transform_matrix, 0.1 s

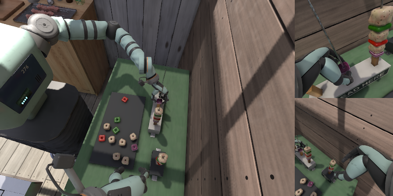R 545 -210 373, -8 41 -91, 98 18 0, 19, tips 13 17 104, 13 62 105, 5 36 62. L 601 132 111, -1 -46 -89, -100 1 0, 16, tips 15 -20 95, 14 -59 100, 5 -37 54. Base. Camera 566 -229 751, -4 51 -86, 98 17 6
right matrix: -0.159 0.984 -0.077 0.545 0.893 0.177 0.414 -0.210 0.421 -0.003 -0.907 0.373; gripper: 0.019; thumb: 0.013 0.017 0.104; index: 0.013 0.062 0.105; middle: 0.005 0.036 0.062
left matrix: -0.007 -1.000 -0.006 0.601 -0.889 0.009 -0.458 0.132 0.458 0.002 -0.889 0.111; gripper: 0.016; thumb: 0.015 -0.020 0.095; index: 0.014 -0.059 0.100; middle: 0.005 -0.037 0.054
base: 0.000 0.000 0.000

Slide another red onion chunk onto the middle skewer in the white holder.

right matrix: -0.159 0.984 -0.078 0.545 0.893 0.177 0.413 -0.210 0.420 -0.004 -0.907 0.373; index: 0.013 0.061 0.105; middle: 0.005 0.036 0.061
left matrix: -0.007 -1.000 -0.007 0.601 -0.889 0.009 -0.459 0.132 0.459 0.003 -0.889 0.110; gripper: 0.054; thumb: 0.013 0.007 0.104; index: 0.012 -0.086 0.105; middle: 0.005 -0.037 0.059
